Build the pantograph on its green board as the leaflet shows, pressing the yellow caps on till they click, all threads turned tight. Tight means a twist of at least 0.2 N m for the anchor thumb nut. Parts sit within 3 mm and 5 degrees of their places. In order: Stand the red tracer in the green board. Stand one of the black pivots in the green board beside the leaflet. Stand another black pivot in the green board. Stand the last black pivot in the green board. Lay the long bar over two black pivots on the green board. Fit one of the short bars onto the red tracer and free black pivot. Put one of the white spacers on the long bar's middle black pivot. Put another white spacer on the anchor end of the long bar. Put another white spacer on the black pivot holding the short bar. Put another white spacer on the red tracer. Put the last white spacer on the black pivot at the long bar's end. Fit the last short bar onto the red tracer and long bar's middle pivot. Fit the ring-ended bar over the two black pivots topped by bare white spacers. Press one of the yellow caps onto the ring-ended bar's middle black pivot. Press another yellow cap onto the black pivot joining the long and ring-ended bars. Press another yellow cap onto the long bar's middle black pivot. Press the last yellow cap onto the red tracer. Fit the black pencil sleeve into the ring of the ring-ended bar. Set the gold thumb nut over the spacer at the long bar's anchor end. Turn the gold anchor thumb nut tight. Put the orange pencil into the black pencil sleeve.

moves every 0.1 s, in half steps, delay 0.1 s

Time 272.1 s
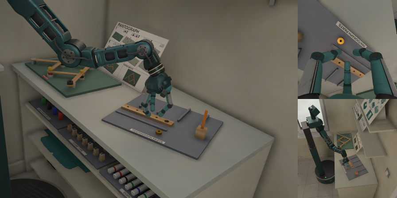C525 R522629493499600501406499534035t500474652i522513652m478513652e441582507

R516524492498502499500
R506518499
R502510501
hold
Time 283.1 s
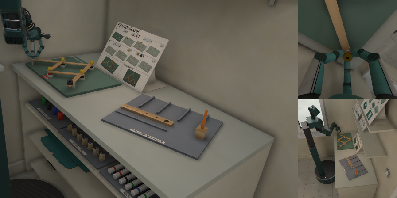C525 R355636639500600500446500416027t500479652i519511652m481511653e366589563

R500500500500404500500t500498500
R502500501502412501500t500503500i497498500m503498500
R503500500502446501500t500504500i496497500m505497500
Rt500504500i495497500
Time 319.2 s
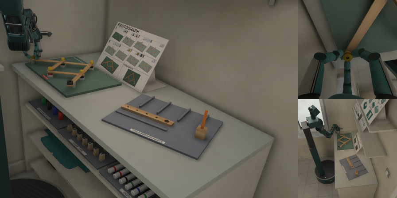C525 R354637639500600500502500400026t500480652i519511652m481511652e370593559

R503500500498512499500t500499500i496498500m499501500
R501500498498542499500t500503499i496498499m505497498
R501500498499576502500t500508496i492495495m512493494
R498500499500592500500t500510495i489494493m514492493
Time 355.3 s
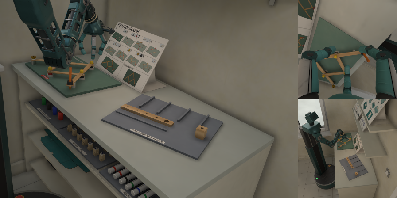C525 R445604580500600500428500431070t500457652i537521652m463522653e422592521

done
